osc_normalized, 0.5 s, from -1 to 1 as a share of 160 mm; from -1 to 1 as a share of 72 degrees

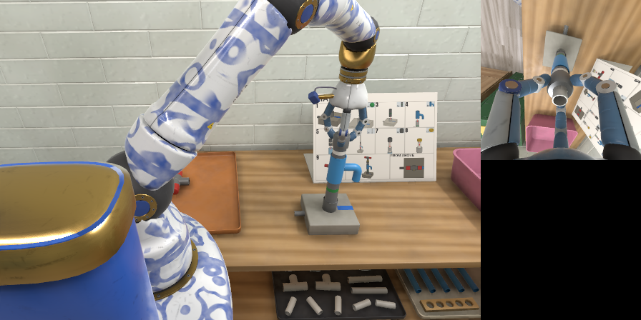R 381 -425 1036, 0 0 -100, 94 -33 0, 34, tips 0 -26 145, 21 13 145, -21 12 145. Base. Camera -340 -145 1442, 84 -3 -54, -4 -100 -1

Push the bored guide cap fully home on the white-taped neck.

[-0.006, -0.003, 0.009, -0.002, -0.001, 0.003, 0.74, 0.000, 0.000, 0.000, 0.000, 0.000, 0.000, 0.000, 0.000, 0.000, 0.000, 0.000, 0.000]
